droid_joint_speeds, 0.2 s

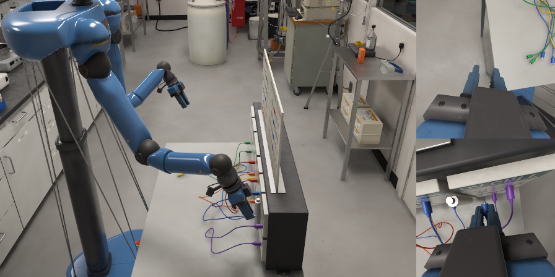R joints 38 29 77 13 -83 -30, 586 -553 179, 42 -6 -90, -14 -99 0, 14. L joints 39 -6 127 27 -104 -53, 407 352 203, 45 -20 -87, -42 -91 -1, 28. Torso joints 809. Base. Camera 366 -1627 1094, 7 87 -49, 100 -9 -3

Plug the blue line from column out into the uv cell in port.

[-0.01, 0.10, -0.18, 0.04, 0.08, 0.01, 1.00, 0.00, 0.00, 0.00, 0.00, 0.00, 0.00, 0.71, 0.000, 0.000, 0.000, 0.00]
